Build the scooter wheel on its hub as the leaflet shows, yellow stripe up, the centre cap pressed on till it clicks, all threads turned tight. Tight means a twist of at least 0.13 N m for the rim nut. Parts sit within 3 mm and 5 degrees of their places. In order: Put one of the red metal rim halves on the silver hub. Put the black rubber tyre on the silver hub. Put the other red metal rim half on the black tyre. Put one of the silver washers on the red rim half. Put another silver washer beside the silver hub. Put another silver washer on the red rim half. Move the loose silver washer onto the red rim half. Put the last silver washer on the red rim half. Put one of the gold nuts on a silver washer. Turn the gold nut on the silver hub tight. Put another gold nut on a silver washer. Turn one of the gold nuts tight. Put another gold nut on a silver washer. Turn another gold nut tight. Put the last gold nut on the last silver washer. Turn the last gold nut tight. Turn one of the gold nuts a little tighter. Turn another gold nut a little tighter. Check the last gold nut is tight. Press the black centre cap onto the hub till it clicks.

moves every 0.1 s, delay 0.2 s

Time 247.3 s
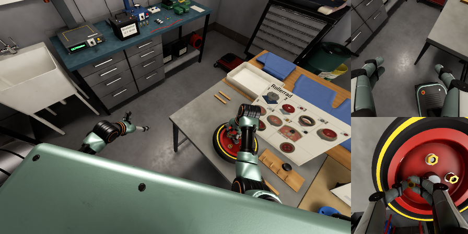C559 R581679327500600500552500415005t500489645i512510646m488511646e563628250 L448664335524579556592500461107t500563645i512439647m488438647e394612234

R499500499
hold
Rt500508497i500494498m500494498
Rt500502499i500498499m500499499
R499499499500498500500t500499500i500501500m500501500
R499499499500496500500t500498500i500502500m500502500
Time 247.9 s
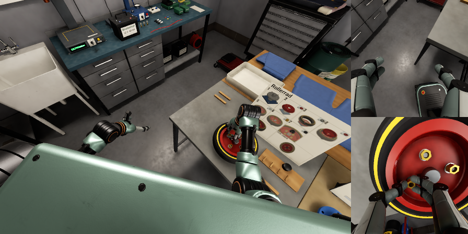C559 R581679327500600500539500408006t500488645i512510646m488512646e563628250 L448664335524579556592500461107t500563645i512439647m488438647e394612234

R499499499500488501500t500497500i500503500m500503500
R499496498500468501500i500503500m500503500
R499493498500452500500
R499492498500447500500m500502500
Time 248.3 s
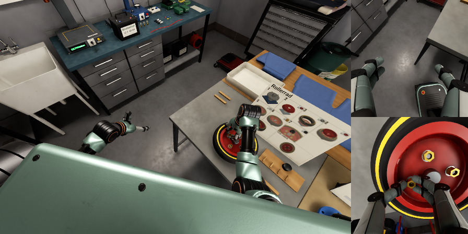C559 R581679327500600500553500415011t500486645i512514647m488514646e563628249 L448664335524579556592500461107t500563645i512439647m488438647e394612233

R499494498500446500500
R500497498500446500500i500499499m500499500
R501499498500445500500t500499500i500500499m500499500
R501499498500445500500i500501500
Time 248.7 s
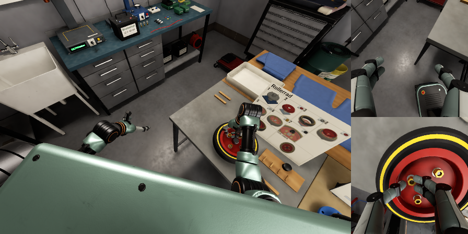C559 R580676326500600500599500490014t500485645i512515647m488516646e563628250 L448664335524579556592500461107t500563645i512439647m488438647e394611234

R501499497501446500500
R501499497500445500500t500499500
R502500498500445500500m500501500
R502500499500446500500
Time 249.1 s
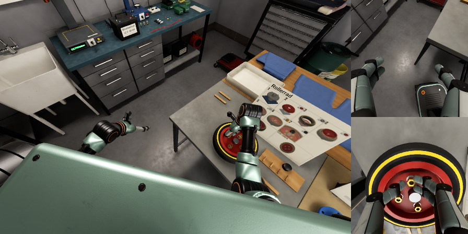C559 R580676326500600500581500559015t500484645i512516646m488516646e563628249 L448664335524579556592500461107t500563645i512439647m488438647e394611233

R502499498500446500500
R501499498500445500500
R501499499500445500500
R502499500500444500500
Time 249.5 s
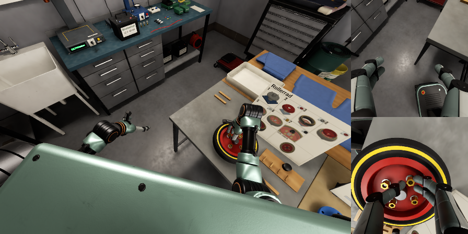C559 R581676325500600500511500599016t500483645i512516646m488516646e563628249 L448664335524579556592500461107t500563645i512439647m488438647e394612234

R502499500500446500500
R501499500500446500500
R501499500500446500500
R501499500500446500500
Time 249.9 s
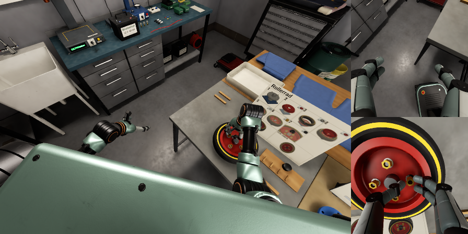C559 R582676326500600500433500574016t500483645i512516646m488516646e564628249 L448664335524579556592500461107t500563645i512439647m488438647e394612234

R501500500500445500500
R501500500500444500500
R500501500500444500500
R500503500500445500500
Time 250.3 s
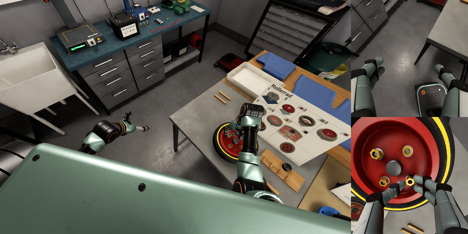C559 R582676326500600500400500500016t500483645i512516646m488516646e564628249 L448664335524579556592500461107t500563645i512439647m488438647e394612234

R500505500500444500500
R499506500500449500500
R499504500500469500500
hold
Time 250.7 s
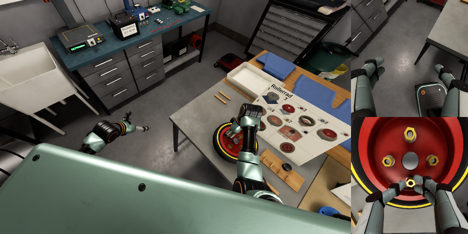C559 R582678327500600500433500426016t500483645i512516647m488516646e564628250 L448664335524579556592500461107t500563645i512439647m488438647e394612234

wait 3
R501499499
hold
hold
Rt500501500
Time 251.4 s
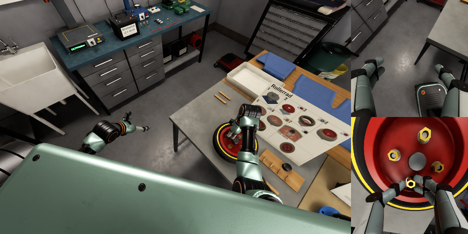C559 R582679327500600500446500416016t500483645i512516647m488516646e564628250 L448664335524579556592500461107t500563645i512439647m488438647e394612234

Rt500505500m500496500
R501499498500501500500
R501500498500503500500t500505500m500496500
R501500499500508500500t500501500m500496500
R501500498500526500500t500499500m500495500
R501499497500545500500t500499500m500495500
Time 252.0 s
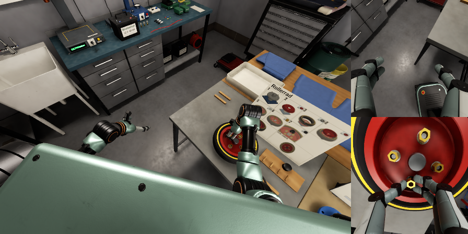C559 R582679327500600500445500417011t500487646i512517647m488514646e564628250 L448664335524579556592500461107t500563645i512439647m488438647e394612234

R501499497500554500500t500505498i500497499m500498499
R501500497500554500500t500511496i500494498m500496498
R501500497500554500500t500514494i500492497m500494496
R500499497500554500500t500512495
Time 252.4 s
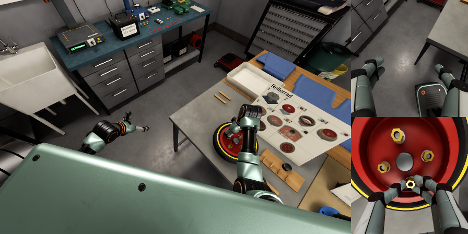C559 R582679326500600500408500461011t500486646i512516647m488511647e565628249 L448664335524579556592500461107t500563645i512439647m488438647e394612233

R499499497500554500500m500493497
R499499497500554500500
R498499497500556500500
R498499498500555500500
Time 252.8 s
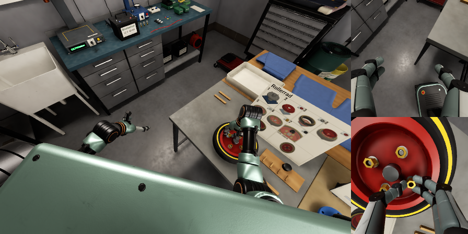C559 R582679326500600500409500541008t500488645i512515646m488512646e564628248 L448664335524579556592500461107t500563645i512439647m488438647e394611233

R498499498500555500500
R498499499500554500500
R498499499500555500500
R498499500501554500500
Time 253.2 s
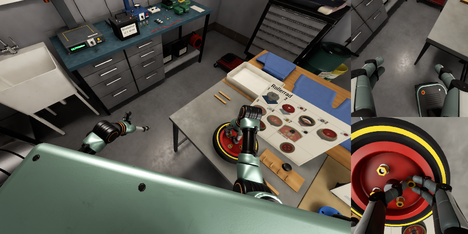C559 R582679325500600500470500595008t500488645i512515646m488512646e564628248 L448664335524579556592500461107t500563645i512439647m488438647e394611233

R498499500501554500500
R498499501500556500500
R498499501500555500500
R499499501500554500500
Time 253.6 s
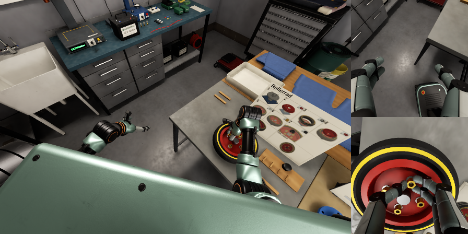C559 R581680325500600500551500586008t500488645i512515646m488512646e564628248 L448664335524579556592500461107t500563645i512439647m488438647e394612234

R499499502500556500500
R500499502500555500500
R500499501501555500500
R501499501501555500500
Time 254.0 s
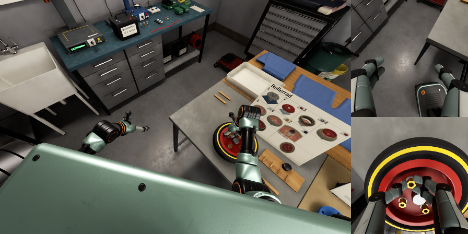C559 R580680326500600499598500520008t500488645i512515646m488512646e563628249 L448664335524579556592500461107t500563645i512439647m488438647e394612234

R501499501500555500500
R502499501500555500500
R502499500500553500500
R502499500500535500500
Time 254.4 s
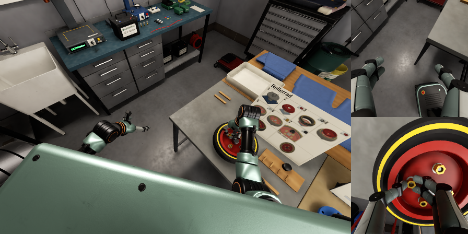C559 R581680327500600500581500441008t500488645i512515646m488512646e564628249 L448664335524579556592500461107t500563645i512439647m488438647e394612234

R501499499500514500500
Rt500509497
Ri500493498m500494498
Rt500506498i500495499m500496499
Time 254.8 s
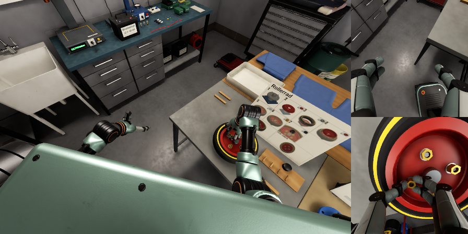C559 R581680327500600500539500408008t500488645i512515646m488512646e564628249 L448664335524579556592500461107t500563645i512439647m488438647e394612234

Rt500503499i500498500m500498500
R501499499500499500500t500500499i500500499m500500499
R501499499500497500500t500498500i500502500m500502500
R501499499500494500500t500498499
R500496499500478500500i500502500m500502500
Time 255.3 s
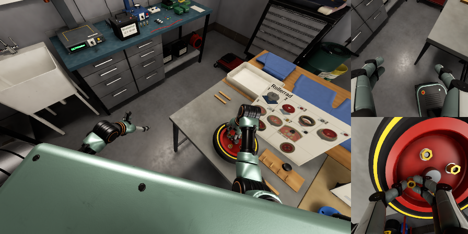C559 R581679327500600500540500409010t500487646i512516646m488513647e564628249 L448664335524579556592500461107t500563645i512439647m488438647e394612234

R499493498500458500500
R499493498500447500500i500500499
R500494498500445500500i500497500
R500496498500446500500
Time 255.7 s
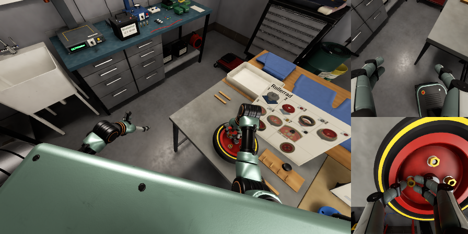C559 R581678327500600500576500435014t500486645i512518646m488515647e563628250 L448664335524579556592500461107t500563645i512439647m488438647e394612234

R500499497500445500500t500498501
R500500497500446500500i500499500m500501500
R501499497500445500500i500501500
R501499497500445501500t500498500
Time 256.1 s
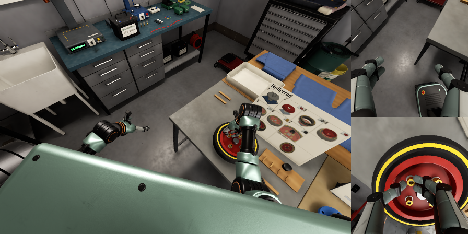C559 R580677326500600500599500513013t500485645i512515646m488515647e563628249 L448664335524579556592500461107t500563645i512439647m488438647e394612234

R502499498500444501500
R502499498500445500500t500499500
R501499499500445500500
R501500499500446500500
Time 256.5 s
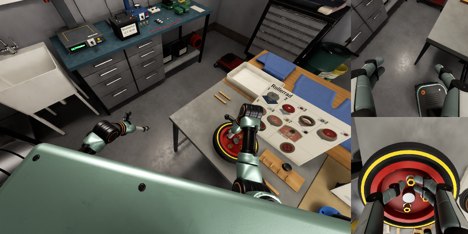C559 R581677326500600500556500583016t500483646i512516646m488516647e564628249 L448664335524579556592500461107t500563645i512439647m488438647e394612234

R502499499500445500500
R502499499500446500500
R502499499500444500500
R502500499500445500500
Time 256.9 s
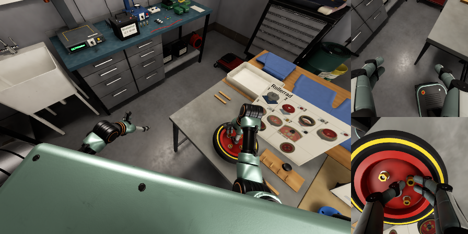C559 R581677325500600500477500597017t500483646i512516646m488516647e564628249 L448664335524579556592500461107t500563645i512439647m488438647e394612234

R501499500500446500500
R501499501500446500500
R501499500500445500500
R501499500500445500500
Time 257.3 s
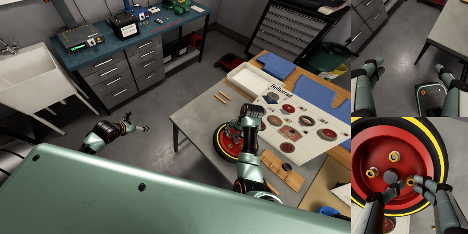C559 R582677326500600500412500548017t500483646i512516646m488516647e564628249 L448664335524579556592500461107t500563645i512439647m488438647e394612234

R500500500500444500500
R500501500500445500500
R499502500500445500500
R499504500500445500500
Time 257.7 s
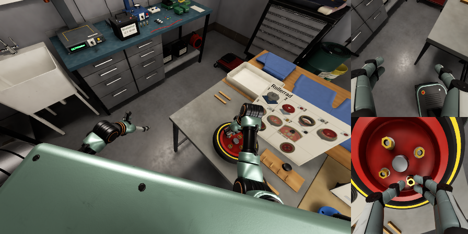C559 R582677326500600500406500466017t500483646i512516646m488516647e565628249 L448664335524579556592500461107t500563645i512439647m488438647e394612234

R499506500500446500500
R500505500500464500500
R500501499500487500500
R500499499
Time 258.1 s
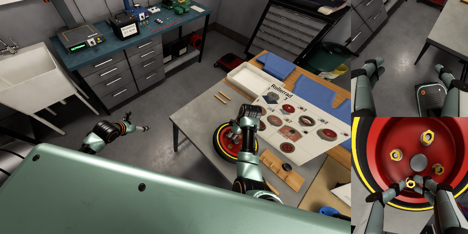C559 R582679327500600500460500408017t500483646i512516646m488516647e564628250 L448664335524579556592500461107t500563645i512439647m488438647e394612234

hold
Rt500503500i500498500m500497500
Rt500505500i500496500m500495500
Rt500505500m500495500
R500499499500502500500t500505500i500501500m500495500
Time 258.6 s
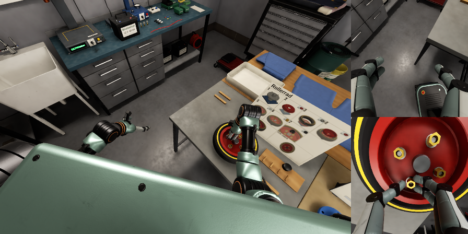C559 R582679327500600500462500407015t500484646i512516646m488515647e564628250 L448664335524579556592500461107t500563645i512439647m488438647e394612234

R501500499500506500500t500501499i500499499m500498499
R501500499500523500500t500505497i500496498m500496498
R501499498501542500500t500507496i500492497m500494497
R501499498501552500500i500493498m500495498
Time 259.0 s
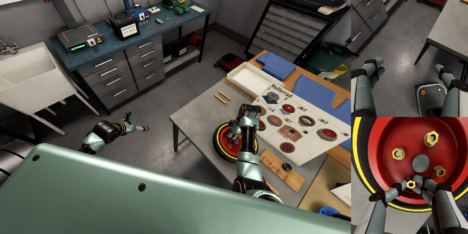C559 R582680327500600500454500411010t500487646i512515646m488512647e564628250 L448664335524579556592500461107t500563645i512439647m488438647e394612234

R501499498500555500500t500507497m500495498
R501499497500554500500t500508497i500493498m500494498
R501499497500555500500t500509497
R500499497500556500500t500510496i500493498m500493497
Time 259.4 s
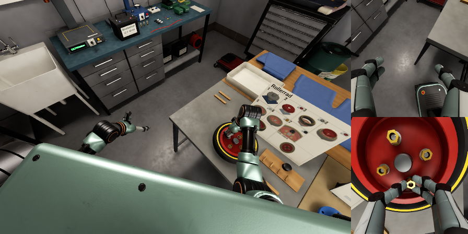C559 R582680327500600500405500469008t500488645i512514646m488511646e564628249 L448664335524579556592500461107t500563645i512439647m488438647e394612234

R500499497500556500500
R499499497500554500500
R499499498500555500500
R498499498501554500500m500494498
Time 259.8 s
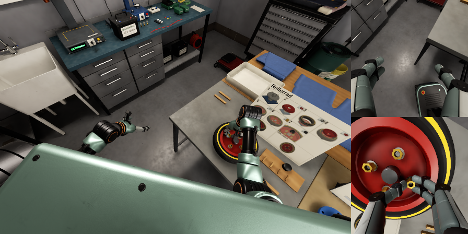C559 R582680326500600500414500551004t500489644i512512646m488510646e564628249 L448664335524579556592500461107t500563645i512439647m488438647e394611233

R498499499501554500500t500509496i500494498
R498499499500556500500
R498499499500556500500
R498499500500554500500
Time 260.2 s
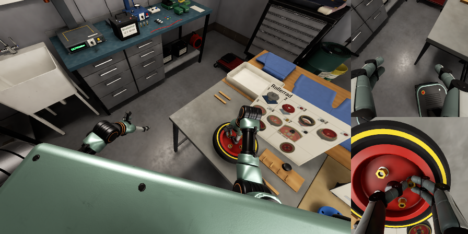C559 R581680325500600500480500598005t500489645i512512646m488510646e564628248 L448664335524579556592500461107t500563645i512439647m488438647e394611234

R498499500500555500500
R499499501501555500500
R499499501501555500500
R499499501500555500500
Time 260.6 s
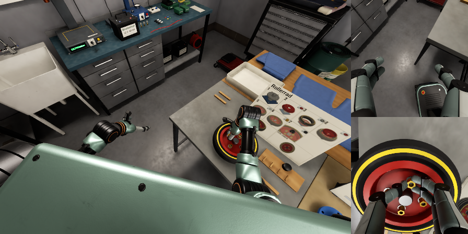C559 R581680325500600499559500581006t500489645i512512646m488510646e563628248 L448664335524579556592500461107t500563645i512439647m488438647e394612234

R500499501500555500500
R500499501501555500500
R500499501501555500500
R501499501500554500500
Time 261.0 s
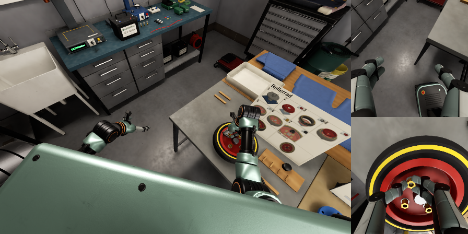C559 R580680326500600500600500510006t500489645i512512646m488510646e563628249 L448664335524579556592500461107t500563645i512439647m488438647e394612234

R501499501500554500500
R501499500500554500500
R502499500500555500500
R501499500500536500500
